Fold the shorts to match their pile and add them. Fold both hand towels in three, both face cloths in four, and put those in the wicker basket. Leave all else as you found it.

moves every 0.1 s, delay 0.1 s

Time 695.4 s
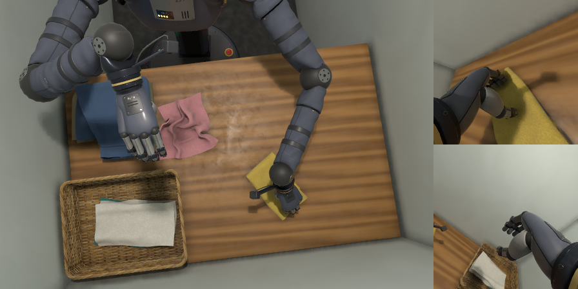C584 R469672268514587452524450417040t515519624i521574626m504574626r488575622l473576609e392691307 L558787230498600505449495586070t515494625i521409626m504410625r488411621l473410609e576733324

L499505499495497497500t500491500i500504500m500504500r500504500l500503500
L500504500498498499500t501486500i500505501m500505500l500505501
L500503500t501490500i500504501r500504500l500503500
Lt501495500i500503500m500504500r500504500l500503500
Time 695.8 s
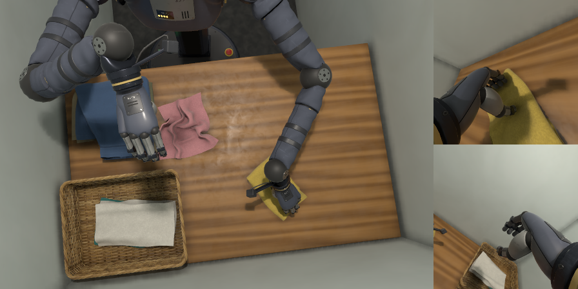C584 R469672268514587452524450417040t515519624i521574626m504574626r488575622l473576609e392691307 L558788229501600498445502584058t515487625i521413626m504415625r488414621l473414609e577735325

L500503500500500500500i500502499m500503500r500506500l500505500
Lt500500499m500503500
Lr500504500l500503500
Li500502500m500502500r500504500l500502500
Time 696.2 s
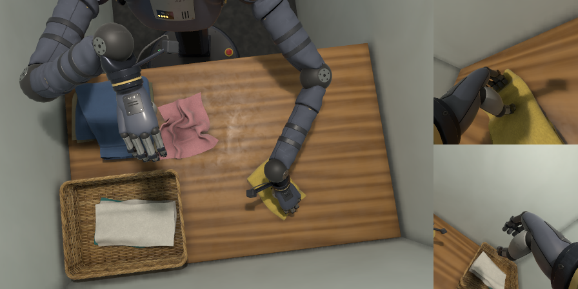C584 R469672268514587452524450417040t515519624i521574626m504574626r488575622l473576609e392691307 L558788229501600498445502584054t515486624i521415625m504418625r488420621l473419609e577735325

Lt500499500m500502500l500502500
Li500501500
Lt500502501i500499501m500498501r499498500l500498500
Lt500508501i500495501m500493501r499491500l500491500
Lt500511500i500493500m500489500r500487500l500489499
Lt500511500i500493499m500490500r500488500
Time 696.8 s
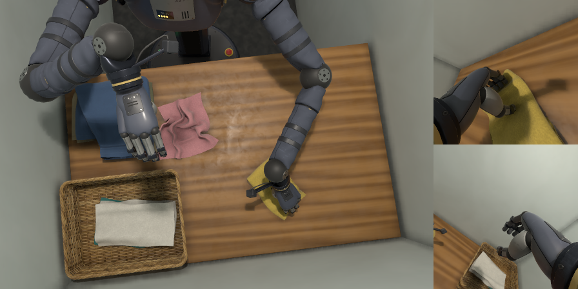C584 R469672268514587452524450417040t515519624i521574626m504574626r488575622l473576609e392691307 L558788229501600498445502584059t515489625i521414626m504417626r487417622l472414610e577735325

Lt501510499i500495499m500492499l500496499
Lt501508500i500496500m500494500r500498500l500497499
hold
hold
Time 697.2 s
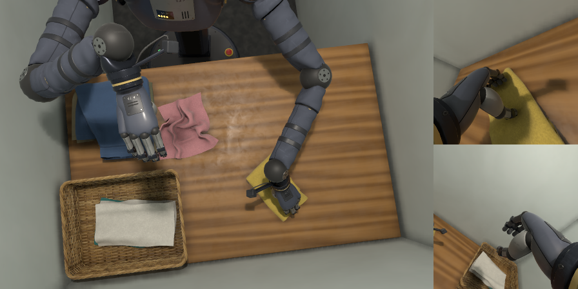C584 R469672268514587452524450417040t515519624i521574626m504574626r488575622l473576609e392691307 L558788229501600498445502584074t515497624i521408625m504408625r487408622l472408608e577735325

Lt501505499m501497500
Lt500497500i500501500m500501500r500505500l500502500
Lt500489500i500505500m500503500
Lt501482500i500509500m500506500
Lt501485500r500503500l499499499
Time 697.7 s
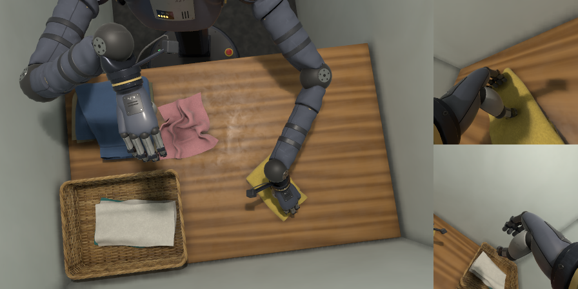C584 R469672268514587452524450417040t515519624i521574626m504574626r488575622l473576609e392691307 L558788229501600498445502584069t515494625i521410626m504410625r488411621l474414610e577735325

Lt501492499i500506500m500505500r500505500l499501499
L501503500t500496499i500505500m500506500r500509500l499504499
Lt500499500r500509500l499504499
Lm500505500r500507500l499504498
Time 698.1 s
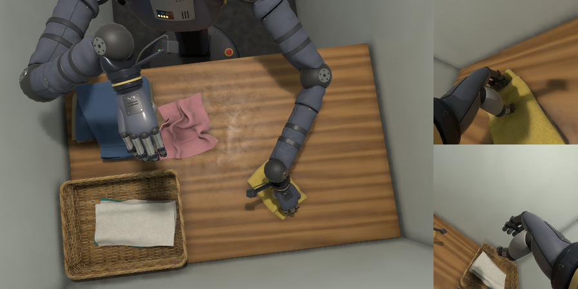C584 R469672268514587452524450417040t515519624i521574626m504574626r488575622l473576609e392691307 L558788229501600498445502584052t515483624i521417626m504416625r488418622l473419611e577735325

Li500503499r500505500l499503499
Lt500501500i500502500m500503501r500504500
Li500502500r500504500l500502500
Ll500502500
Lt500502500i500499500m500499500r500499500l500498501
Lt500503500i500499500m500498500r500496500l500495500
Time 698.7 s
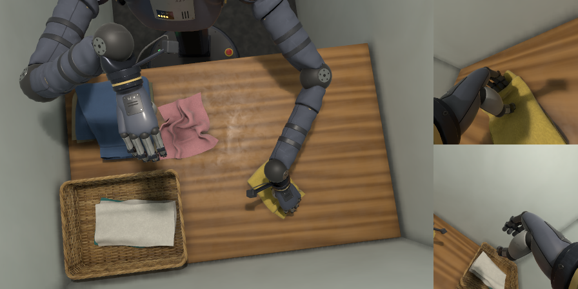C584 R469672268514587452524450417040t515519624i521574626m504574626r488575622l473576609e392691307 L558788229501600498445502584048t515484624i521420625m504422625r488425622l472423609e577735325

Lt500509500i500494500m500492500r500489500l501491500
Lt500505500i500498500m500496500r500494500l500494499
Lt500506500i500496500m500495500r500493500l500495500
Lt500501500i501501500m501500500r500499500l500501500
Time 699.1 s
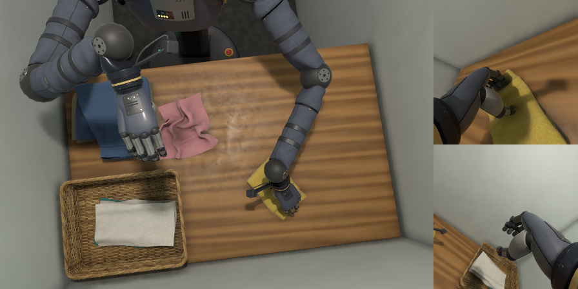C584 R469672268514587452524450417040t515519624i521574626m504574626r488575622l473576609e392691307 L558788229501600498445502584058t515489624i521416625m504416625r488416622l472414609e577735325

Lm500500501l500501500
Lt500498500i500503500m500503500r500502500l500502500
Lt500496500i500502500m500501500r500506500l500504500
L500503501500500499500t500489500i500505500m500502500
Lt501482498i500508499m500504499r500505500l500504500
Lt501481497i500509499m500505499r500504500l500502500
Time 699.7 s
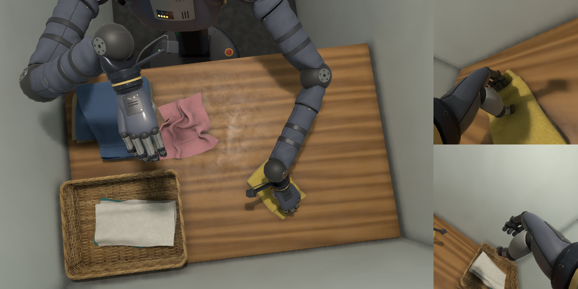C584 R469672268514587452524450417040t515519624i521574626m504574626r488575622l473576609e392691307 L558788229502600498445503584051t515484624i521419625m504419625r488420622l473419610e577735325

L501503500500500500500t501484497i499509499m500506499r500505500l500504500
Lt501489498i500508499m500506500r500506500l500506500
Lt500493499i500508499m500506500r500507500l500506500
L500502501500500500500t500494499i500507499m500505500r500506500l500505500
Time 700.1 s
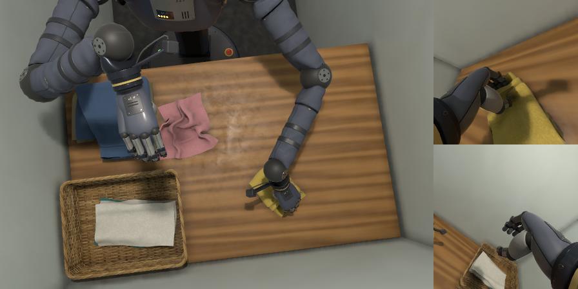C584 R469672268514587452524450417040t515519624i521574626m504574626r488575622l473576609e392691307 L558788229502600497445503584025t516467621i521428624m504426624r488425622l472424610e577735325

Lt500495499i500506500m500504500r500505500l500505500
L500502501500500500500t500494499i500506500m500504500r500505500l500504500
Lt500494499i500506499m500504500l500504500
L500502500500500500500t500494499i500506499m500504500r500504500l500503500
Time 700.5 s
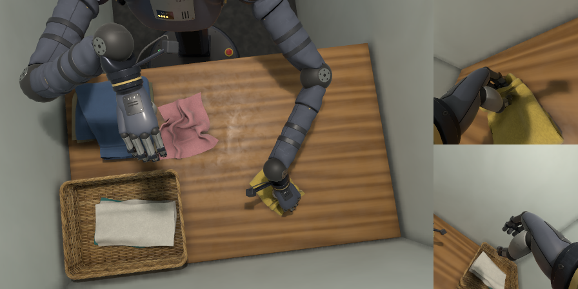C584 R469672268514587452524450417040t515519624i521574626m504574626r488575622l473576609e392691307 L558788229502600497445504584017t516463621i521433625m504431624r488431622l472430610e577735325

L500502500499500499500t500493498i500507499m500504500r500504500l500504500
hold
L500502501t500493498i500506499m500503500r500504499l500503500
L500502501500500500500i500507498
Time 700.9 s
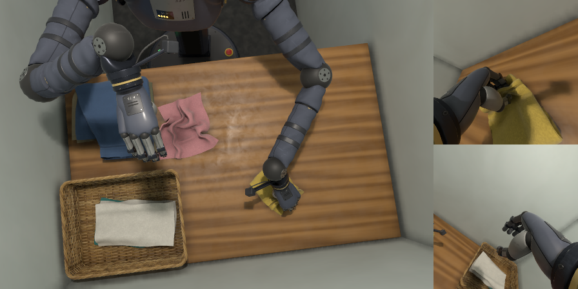C584 R469672268514587452524450417040t515519624i521574626m504574626r488575622l473576609e392691307 L558788229503600496445505584012t516462621i521435625m504434624r488435622l472434610e577735325

L500502501499500500500t500493498m500503499r500503500l500502500
Lt500493498r500503500
L500502500500500499500
Ll500501500
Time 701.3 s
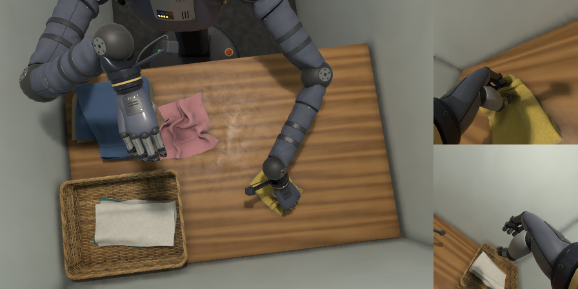C584 R469672268514587452524450417040t515519624i521574626m504574626r488575622l473576609e392691307 L558788229503600494446507584011t516461622i521436624m504436624r488438622l472436610e578735326

Lt500492498m500502500
Li499507499
Lm500503500
Li499508498r500502500l500501500
Lt501491497i500509498m500504499r500503500l500502500
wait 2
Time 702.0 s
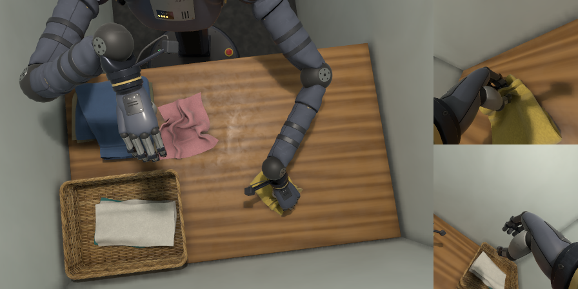C584 R469672268514587452524450417040t515519624i521574626m504574626r488575622l473576609e392691307 L558788229504600494446507584009t516461622i521436625m504437624r488440622l472439610e578735326

hold
L500503501t501490496i499509497l500501500
Lm500504499
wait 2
L502499502t501490497
L503494503500501500500
L504487505499502500500
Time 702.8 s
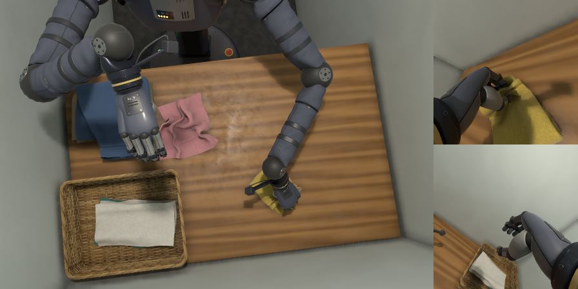C584 R469672268514587452524450417040t515519624i521574626m504574626r488575622l473576609e392691307 L558787229504600494446507584009t516461622i520437625m504438625r488440622l472440609e578735326

L503481506498502499500r500502500
L502479508
L501479508499502499500
L501480508
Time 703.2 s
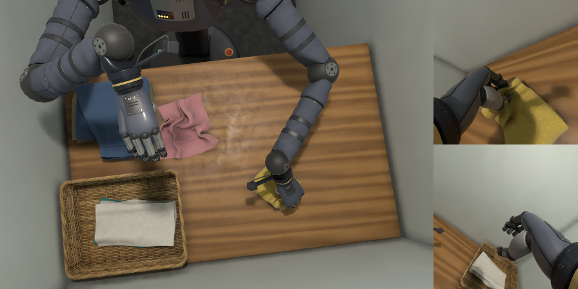C584 R469672268514587452524450417040t515519624i521574626m504574626r488575622l473576609e392691307 L559780232505600492448509585009t516461622i520437625m504438625r488442622l472440609e582733329

L500479508499502500500
L499476510499504500500e511489508
L498471512499506499500e513485509
L496468514499507499500
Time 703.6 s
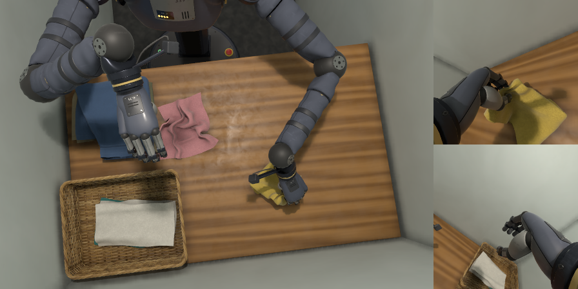C584 R469672268514587452524450417040t515519624i521574626m504574626r488575622l473576609e392691307 L559770236505599490452511587008t516460622i520437625m504438625r488442622l472440609e586729332

L495467515499507500500
L495467517499508500500
L494468519500508500500
L492469520500507500500
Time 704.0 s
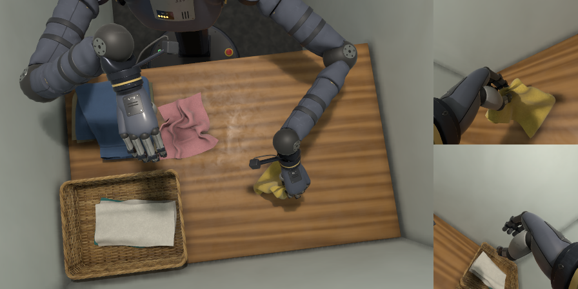C584 R469672268514587452524450417040t515519624i521574626m504574626r488575622l473576609e392691307 L557756243505599488462513592008t517460622i520436625m504438625r488442622l472440609e592724337

L491472523500508500500
L491476526500510500500t499490496
L491480529501512500500
L489484533502514500500
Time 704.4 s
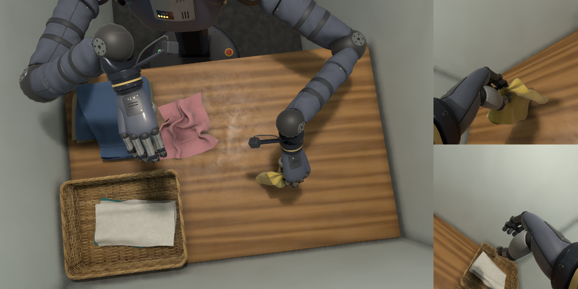C584 R469672268514587452524450417040t515519624i521574626m504574626r488575622l473576609e392691307 L553744253504599487475513596008t518460622i520436625m504438625r488442622l472440609e596719342

L488487537503515500500
L487489538503515500500
L487491539503515501500e512487527
L487494540503514501500
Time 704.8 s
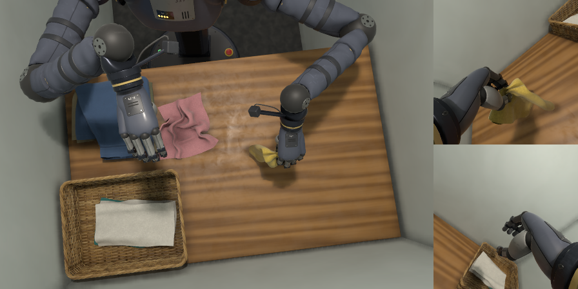C584 R469672268514587452524450417040t515519624i521574626m504574626r488575622l473576609e392691307 L548739269502599490496510599008t518460622i520436625m504438625r488442622l472440609e602715352

L487496539502513501500
L489498532502510501500
L493499523502507500500i501510498
L496499511
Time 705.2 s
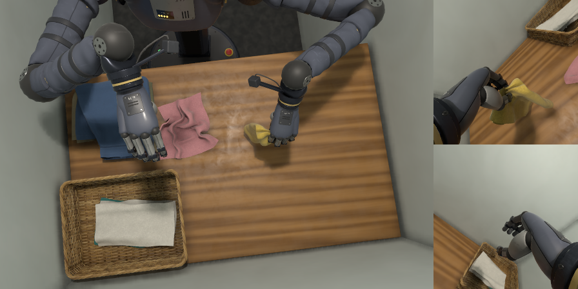C584 R469672268514587452524450417040t515519624i521574626m504574626r488575622l473576609e392691307 L543737284499600492513508599007t518460622i520436625m504439624r488442622l472440609e606711364

L498500503
L499500500501501501500m501503499l500501500
Li499510497
hold
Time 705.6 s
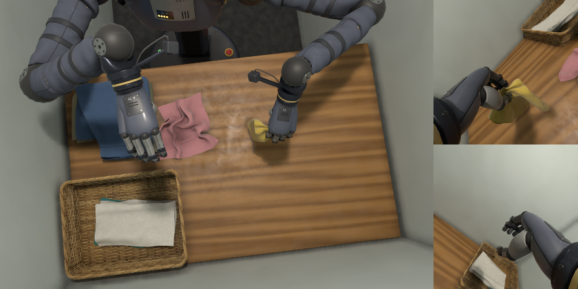C584 R469672268514587452524450417040t515519624i521574626m504574626r488575622l473576609e392691307 L543737286499600493516507599007t518460622i521437626m504439625r488442622l472440609e606710365

hold
Lm500503499
Lt499490496
hold
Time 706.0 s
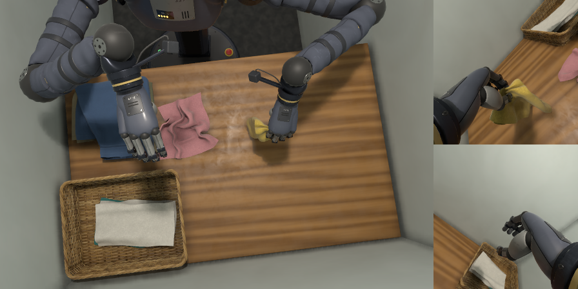C584 R469672268514587452524450417040t515519624i521574626m504574626r488575622l473576609e392691307 L543737286499600493516507599007t518460622i520437626m504439625r488442622l472441609e606710365

Lr500501500
hold
hold
Lm500503499
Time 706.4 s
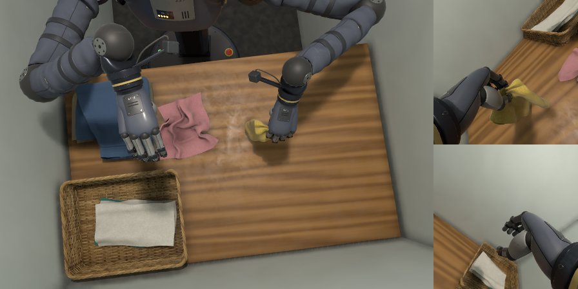C584 R469672268514587452524450417040t515519624i521574626m504574626r488575622l473576609e392691307 L543737286499600493516507599007t518460622i520437626m504439625r488443622l472441609e606710365

hold
hold
hold
hold
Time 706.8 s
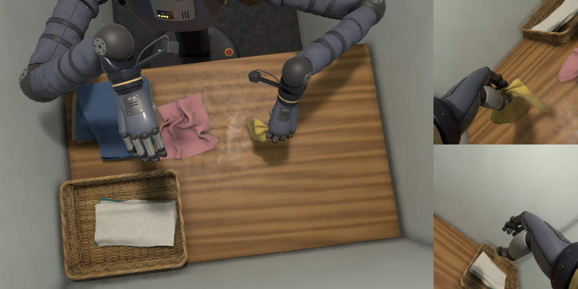C584 R469672268514587452524450417040t515519624i521574626m504574626r488575622l473576609e392691307 L543737286499600493516507599007t518460622i520437626m504439625r488443622l472441609e606710365

hold
hold
hold
hold
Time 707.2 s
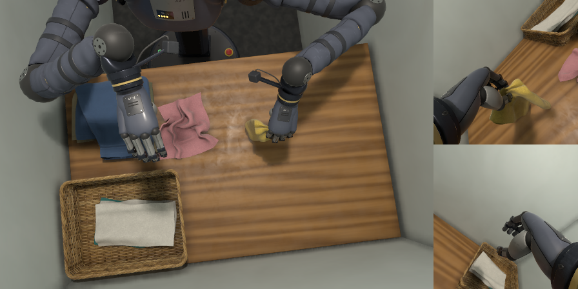C584 R469672268514587452524450417040t515519624i521574626m504574626r488575622l473576609e392691307 L543737286499600493516507599007t518460622i520437626m504439625r488443622l472441609e606710365

hold
hold
hold
hold
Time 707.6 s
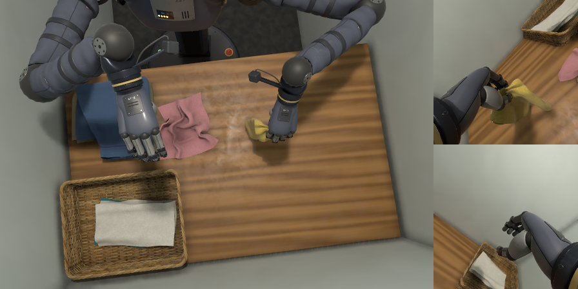C584 R469672268514587452524450417040t515519624i521574626m504574626r488575622l473576609e392691307 L543737286499600493516507599007t518460622i520437626m504439625r488443622l472441609e606710365

hold
hold
hold
hold
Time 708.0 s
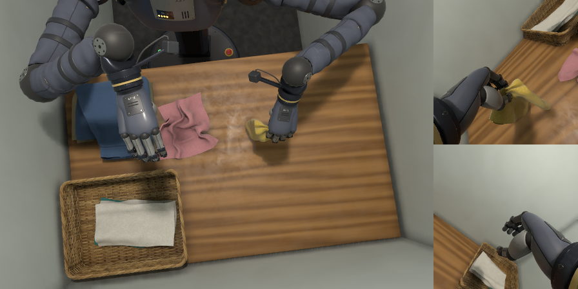C584 R469672268514587452524450417040t515519624i521574626m504574626r488575622l473576609e392691307 L543737286499600493516507599007t518460622i520437626m504439625r488443622l472441609e606710365

hold
hold
hold
hold
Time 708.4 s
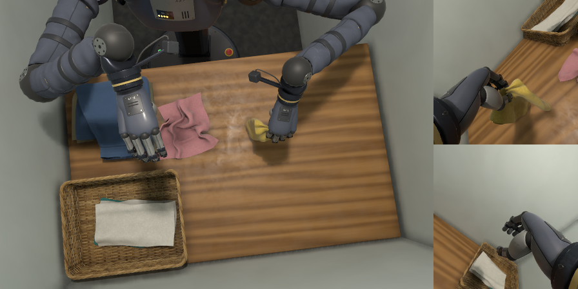C584 R469672268514587452524450417040t515519624i521574626m504574626r488575622l473576609e392691307 L543737286499600493516507599007t518460622i520437626m504439625r488443622l472441609e606710365

hold
hold
L501490504500501500500
L502481508501503499500
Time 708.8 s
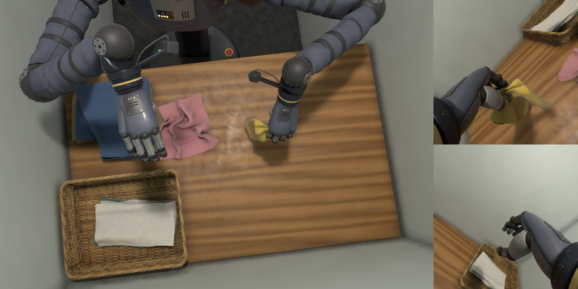C584 R469672268514587452524450417040t515519624i521574626m504574626r488575622l473576609e392691307 L543737286499600494516507599007t518460622i520437626m504439625r488443622l472441609e606710365

L502476510501504499500
L501478508501503500500t498489496
L501486505501502500500
hold
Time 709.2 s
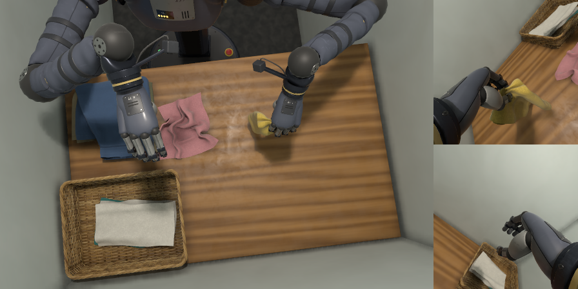C584 R469672268514587452524450417040t515519624i521574626m504574626r488575622l473576609e392691307 L544728290499600494520506598007t518460622i520437626m504439625r488443622l472441609e606708366

hold
hold
hold
hold
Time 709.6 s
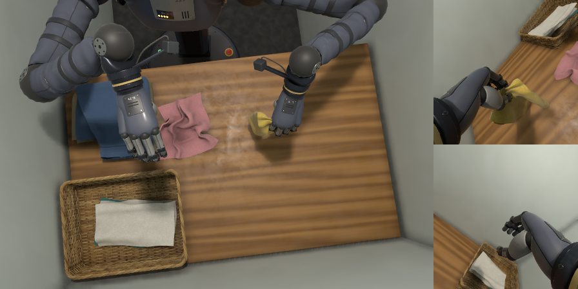C584 R469672268514587452524450417040t515519624i521574626m504574626r488575622l473576609e392691307 L544727290499600495521505598007t518460622i520437626m504439625r488443622l472441609e606708366

hold
hold
hold
hold
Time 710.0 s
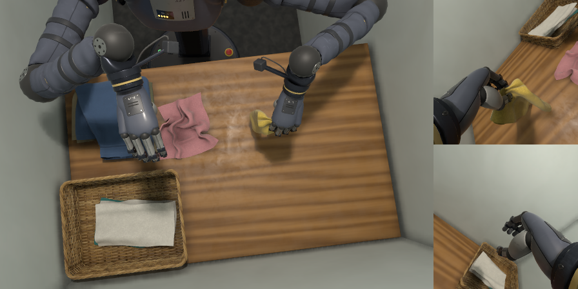C584 R469672268514587452524450417040t515519624i521574626m504574626r488575622l473576609e392691307 L544727290499600495521505598007t518460622i520437626m504439625r488443622l472441609e606708366

hold
hold
hold
hold
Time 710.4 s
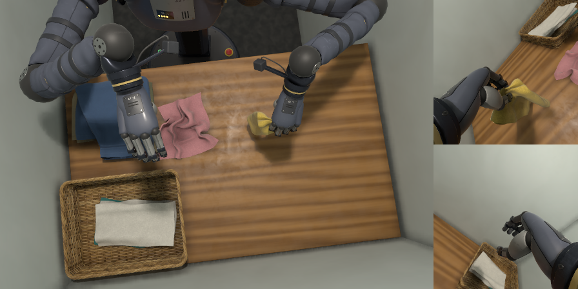C584 R469672268514587452524450417040t515519624i521574626m504574626r488575622l473576609e392691307 L544727290499600495521505598007t518460622i520437626m504439625r488443622l472441609e606708366

hold
hold
hold
hold
